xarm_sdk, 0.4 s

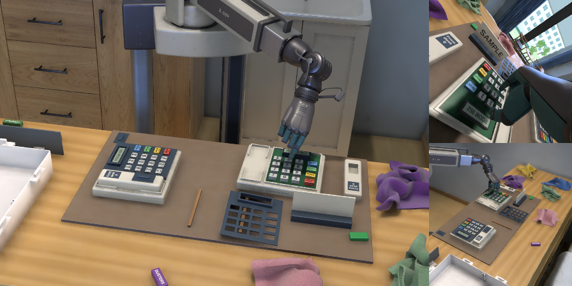R 598 220 88, -6 -21 -97, 94 -34 1, 23, tips 15 18 122, 16 77 123, 7 36 85, -8 31 77, -18 32 69. Base. Camera 1986 -190 1025, -83 12 -54, 12 99 3
arm.set_servo_cartesian([598.2, 219.7, 88.4, 179.2, 12.8, 69.9])
arm.set_gripper_position(214)
arm.move_thumb(15.2, 17.9, 122.0)
arm.move_index(15.6, 76.8, 122.7)
arm.move_middle(6.6, 36.0, 84.9)
arm.move_ring(-8.5, 31.4, 77.5)
arm.move_little(-18.1, 32.4, 68.8)
base.move(0.0, 0.0, 0.0)

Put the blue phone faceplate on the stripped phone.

arm.set_servo_cartesian([686.5, 142.5, 89.1, 179.5, 7.5, 71.9])
arm.set_gripper_position(208)
arm.move_thumb(15.4, 18.2, 122.0)
arm.move_index(14.9, 76.0, 122.7)
arm.move_middle(6.6, 36.0, 86.9)
arm.move_ring(-8.5, 31.5, 76.8)
arm.move_little(-17.9, 32.8, 70.1)
base.move(-0.1, -0.2, 0.0)
